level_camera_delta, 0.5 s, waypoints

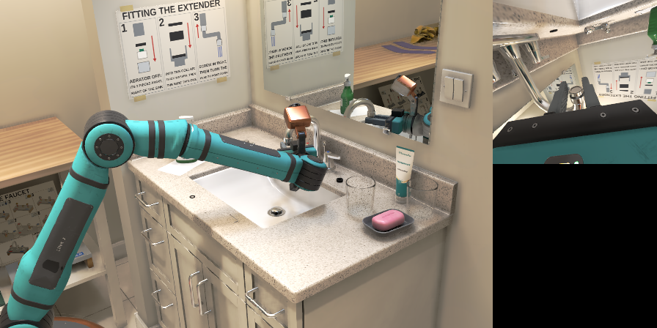R 97 629 1542, -19 1 98, -98 0 -19, 27. Base. Camera 733, -2 41 91, 100 6 0

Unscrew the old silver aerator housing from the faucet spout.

R499499499501502500473 B500500500
